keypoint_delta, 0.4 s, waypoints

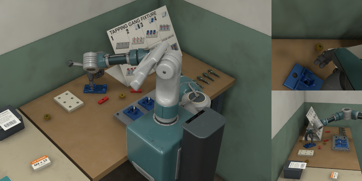R -216 1108 1460, -2 100 1, 4 -1 100, 74, tips 15 2 125, 24 91 126, 7 91 126, -10 41 66, -21 39 59. Base. Camera 1159, 0 62 78, 100 0 0

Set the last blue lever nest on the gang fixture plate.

R498519501502500495502500504t500499500i500500500m500500500r500500500l500500500 B500500500
